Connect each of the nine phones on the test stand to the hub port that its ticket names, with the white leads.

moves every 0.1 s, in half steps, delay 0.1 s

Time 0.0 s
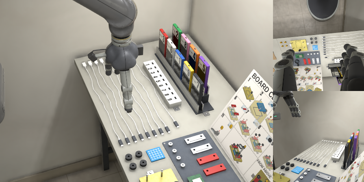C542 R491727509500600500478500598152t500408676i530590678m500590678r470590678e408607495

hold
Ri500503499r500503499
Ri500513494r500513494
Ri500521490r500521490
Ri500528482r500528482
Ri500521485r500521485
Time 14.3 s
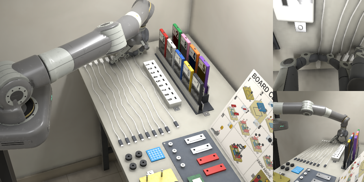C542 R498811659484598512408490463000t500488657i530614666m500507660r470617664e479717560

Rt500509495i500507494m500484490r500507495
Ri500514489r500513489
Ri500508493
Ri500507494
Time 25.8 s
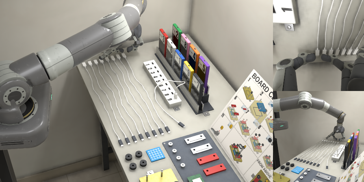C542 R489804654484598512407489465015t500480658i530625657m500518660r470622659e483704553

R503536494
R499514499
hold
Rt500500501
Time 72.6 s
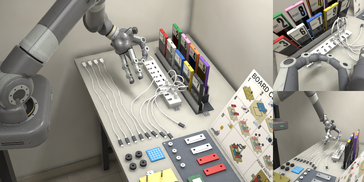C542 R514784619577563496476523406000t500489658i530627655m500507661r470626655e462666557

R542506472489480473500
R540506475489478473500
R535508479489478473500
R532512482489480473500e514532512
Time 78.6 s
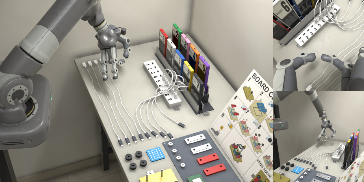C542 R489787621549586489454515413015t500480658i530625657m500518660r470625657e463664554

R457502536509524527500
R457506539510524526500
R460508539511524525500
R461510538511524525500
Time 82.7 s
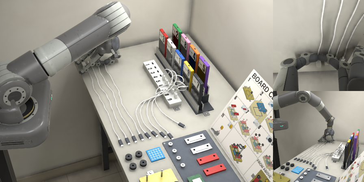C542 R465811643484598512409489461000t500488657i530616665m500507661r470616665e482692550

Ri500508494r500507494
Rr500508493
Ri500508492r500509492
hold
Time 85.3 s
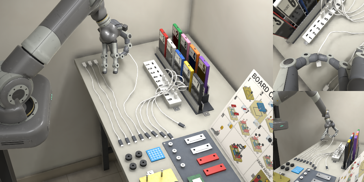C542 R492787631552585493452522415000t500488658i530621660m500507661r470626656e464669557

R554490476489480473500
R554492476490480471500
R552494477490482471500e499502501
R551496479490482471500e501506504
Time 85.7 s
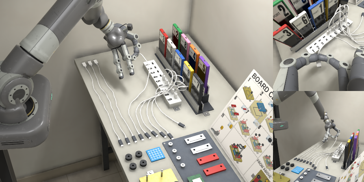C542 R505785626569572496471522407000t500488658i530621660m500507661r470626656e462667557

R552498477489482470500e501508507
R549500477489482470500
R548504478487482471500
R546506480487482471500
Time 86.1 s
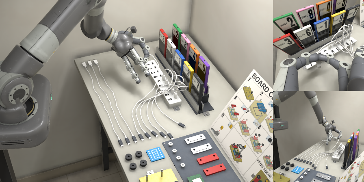C542 R516784621584555501489518402000t500488658i530621660m500507661r470626656e463668559

R543508482489482470500
R538510485489484470500
R533514486487484471500
R529516490487482471500
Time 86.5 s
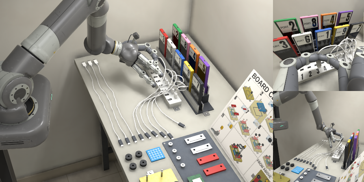C542 R526785618593535509506509401000t500488658i530621660m500507661r470626655e463674562

R525518491489484473500
R519518494491488478500
R513516499494492487500
R507510499496496493500
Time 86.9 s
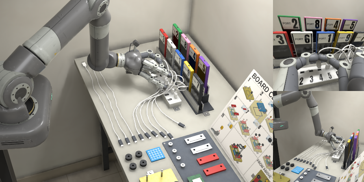C542 R531789617597519517518499402000t500488658i530621660m500507661r470626655e464683567

hold
hold
hold
R499510499e506508497
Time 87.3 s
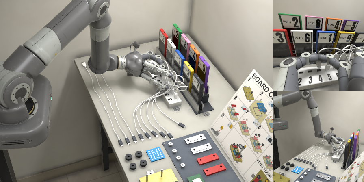C542 R532790617597517518519498402000t500488658i530621660m500507661r470626655e464686568

R499520499501502501500e508520500
R500520497
R501510499
R501508499
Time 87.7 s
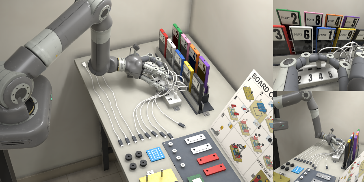C542 R531793616597518517518498402000t500488658i530621660m500507661r470626655e465689568

R503508500
R501510499
R496512496
R492514491
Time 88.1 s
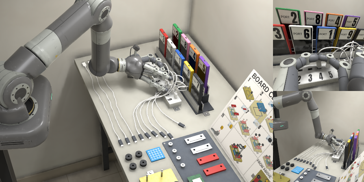C542 R532794617597517517518498402000t500488658i530621660m500507661r470626655e465690568

R491520487
R489524485i500507494
R487528482
R489528485
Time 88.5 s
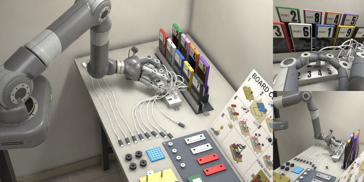C542 R530795615597517518518499402000t500488658i530622659m500507661r470626655e465691569

R491530490i500503497
hold
R493530493498500504500
hold
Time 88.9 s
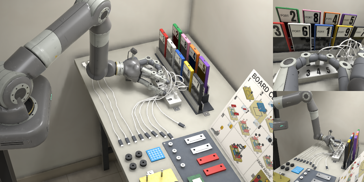C542 R530795614597516518518499402000t500488658i530624657m500507661r470626655e465691569

hold
R497514497t500494500i500501499m500508499r500498501
R500500500t500490501m500514499
R500496500t500489500m500516498r500499501
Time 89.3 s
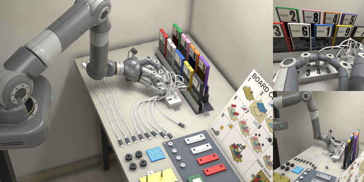C542 R530795614597517518518499402000t500487658i530624658m500508660r470625656e465691569

Rt500491500i500502498m500512500
R497496500t500498500m500502501
R496500498t500501500m500498501
Rm500497501
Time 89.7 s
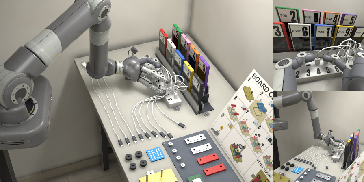C542 R529795614597518518518499402020t500478658i530623659m500521660r470625657e465689569

Rt500502500m500498500
hold
hold
R478494496
R455488492501502504500
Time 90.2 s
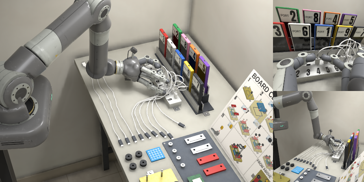C542 R529795614597518518518499402015t500480658i530623659m500518660r470625657e465689569

R449486495505510514500
R456486499509516522500
R460488501510520529500
R459488502510520529500e501456475
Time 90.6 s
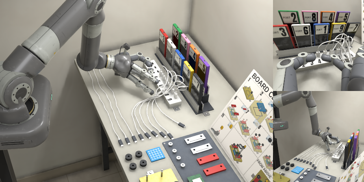C542 R518792613595529511510505401015t500480658i530623659m500518660r470625657e462682569

R456486505510520529500
R456488505511520530500
R456488508511520530500
R454488506510520529500
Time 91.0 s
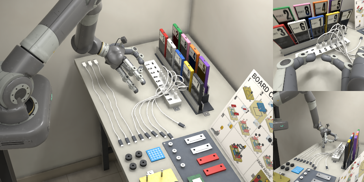C542 R508790614587549501493514401015t500480658i530623659m500518660r470625657e461673563

R456488508510520529500
R454488512510520529500
R453490513510520529500e507482481
R452492516510520529500e509488481
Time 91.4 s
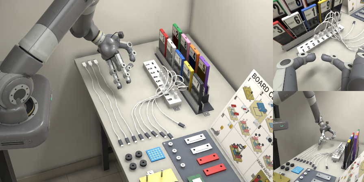C542 R497788616574567493474518405015t500480658i530623659m500518660r470625657e460666559

R454496517510520529500e508492485
R452498522510520529500e508496488
R452496524511520527500e509500492
R452500527511522527500
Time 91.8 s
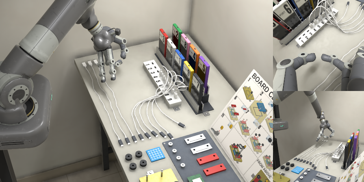C542 R486787620556582489456518412015t500480658i530623659m500518660r470625657e462664556

R453502529511522527500
R455506530511520527500
R454508533511520527500
R457508533513522526500
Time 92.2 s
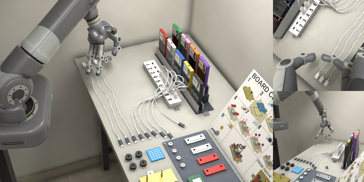C542 R475788627536592488439514422015t500480658i530623659m500518660r470625657e464666555

R459510535513522526500
R461514535513522526500
R463516533513522526500
R466516531513520526500e530534492
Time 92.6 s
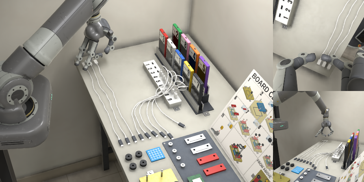C542 R465791635516599493424507435015t500480658i530623659m500518660r470625657e467670556

R470516530516520526500e533534486
R478518523516522526500
R481520517516522526500
R486520515514520525500
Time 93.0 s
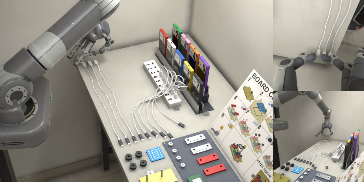C542 R458795641495600503414497449015t500480658i530623659m500518660r470625657e473677554

R493520507512516519500
R496518501508510512500
R497508500505504506500
hold
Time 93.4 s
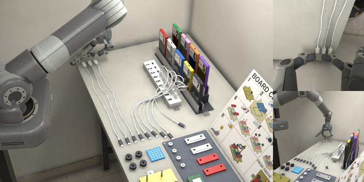C542 R456799643484598511410490458015t500480658i530623659m500518660r470625657e479682550

hold
R500502500
hold
hold
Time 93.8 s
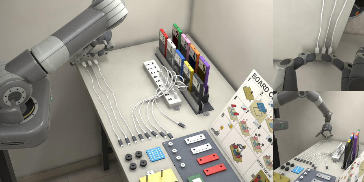C542 R456799643484598512410490458015t500480658i530623659m500518660r470625657e479683549

R500502500
hold
hold
hold
R506532489499500501500
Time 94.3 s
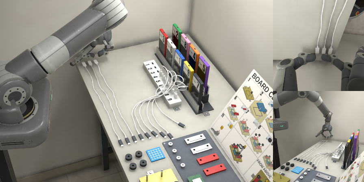C542 R456799643484598512410490458015t500480658i530623659m500518660r470625657e479683549

R512562481
R512558486
R503534494
R499514499
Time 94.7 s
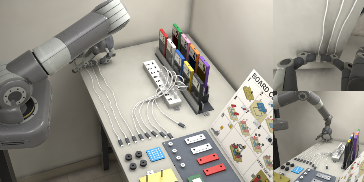C542 R458809640483598511410489458015t500480658i530623659m500518660r470625657e481689550

hold
R501502499
hold
Rt500502500i500502498m500496500
Rt500503500m500495500
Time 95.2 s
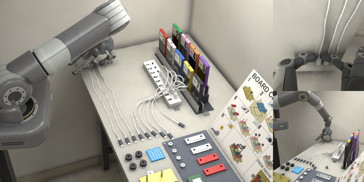C542 R458811640483598511410489458014t500481657i530623659m500518660r470625657e481689550

Rm500495500
Rt500503501m500495500
Rt500503501m500495500
Rt500503500m500495500
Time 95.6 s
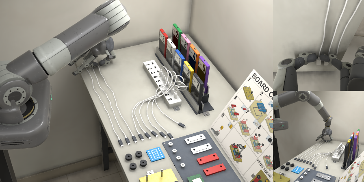C542 R458811640483598511410489458006t500483657i530622659m500513660r470625657e481689550

Rt500504500m500495500
Rt500504500
Rt500504500
Rt500502498i500502498m500494496r500499501
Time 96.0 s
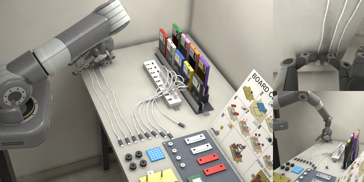C542 R458811640483598511410489458000t500487658i530622659m500508661r470625657e481689550

Rt500510494i500499501m500481488r500495504
Rt500517488i500495504m500471478r500493506
Rt500515490i500492507m500474481r500493506
Rt500512493i500491507m500479486r500492506
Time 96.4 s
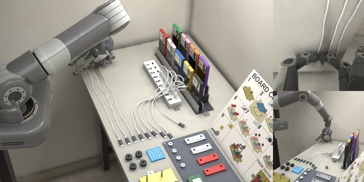C542 R458811640483598511410489458000t500488657i530620661m500507660r470621660e481690550

Rt500509495i500492506m500484490r500492506
Ri500492505r500492506
Ri500494504r500492505
R500498500i500495503r500492505
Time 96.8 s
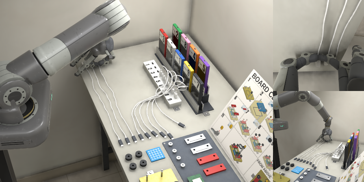C542 R458811640483598511410489458000t500488658i530610669m500507661r470612667e481690550

Ri500494503r500492505
Ri500496502r500492505
Ri500496502
Ri500495502r500497502
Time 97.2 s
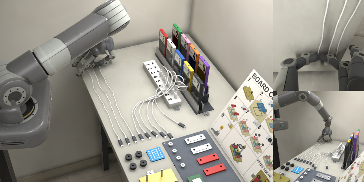C542 R458811640483598511410489458000t500488658i530603673m500507661r470603673e481689550

Rr500499500
Ri500495502
Rt500511493i500494503m500480487
Rt500513492m500477484r500498501
